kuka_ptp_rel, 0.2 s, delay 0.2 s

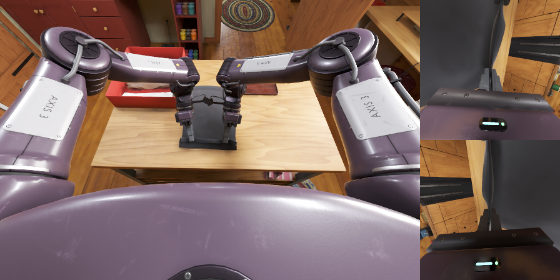R joints 92 7 -128 66 -73 57 56, 395 -65 43, -65 14 -75, 75 0 -66, 5. L joints 93 7 -131 65 -72 58 54, 404 78 41, -65 -15 -75, -76 0 66, 4. Torso joints 710. Base. Head 0 63. Camera 100 0 604, 46 0 -89, 0 -100 0

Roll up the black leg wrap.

R: PTP_REL {A1 -0.69, A2 -3.42, A3 -5.03, A4 -4.00, A5 1.53, A6 5.84, A7 -1.23}
R: GRIP(4.8)
L: PTP_REL {A1 -0.97, A2 -3.36, A3 -4.95, A4 -4.16, A5 1.27, A6 5.82, A7 -1.42}
L: GRIP(4.1)
